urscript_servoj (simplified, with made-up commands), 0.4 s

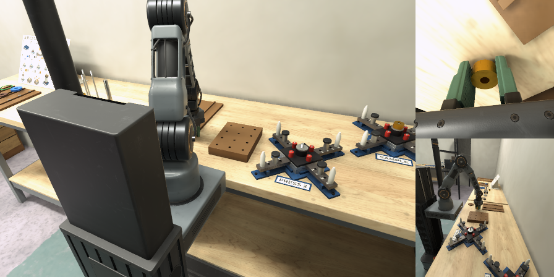R joints -22 23 130 0 27 -37, 375 128 882, 0 0 -100, 85 -53 0, 29. Torso joints 515. Base. Camera -430 -374 1465, 74 40 -54, 45 -89 -5
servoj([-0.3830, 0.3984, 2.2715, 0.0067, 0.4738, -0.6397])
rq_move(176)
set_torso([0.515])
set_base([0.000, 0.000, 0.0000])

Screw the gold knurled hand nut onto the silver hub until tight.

servoj([-0.1663, 0.2225, 2.3342, 0.0031, 0.5915, -1.0668])
rq_move(193)
set_base([0.000, 0.000, 0.0001])
